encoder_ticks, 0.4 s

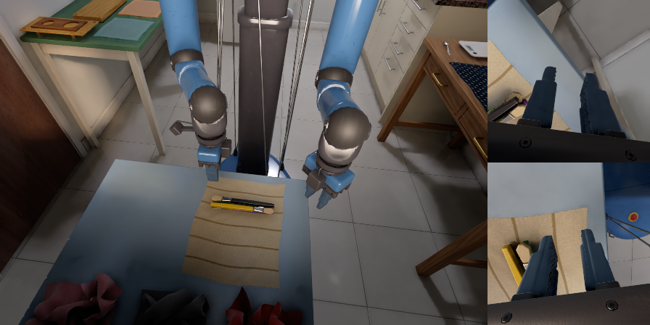R joints -24 -5 115 0 -110 -66, 367 -86 171, 0 0 -100, -100 0 0, 28. L joints -6 1 112 0 -113 -41, 427 178 194, 1 0 -100, 73 68 1, 28. Torso joints 705. Base. Camera 794 29 727, -65 -6 -76, -12 99 3
1771,1988,3354,2048,800,1299,28,1976,2057,3328,2045,763,1585,28,705,0,0,2048

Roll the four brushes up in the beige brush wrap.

1765,1985,3345,2048,811,1306,28,1892,2020,3348,2051,775,1477,28,705,0,0,2048
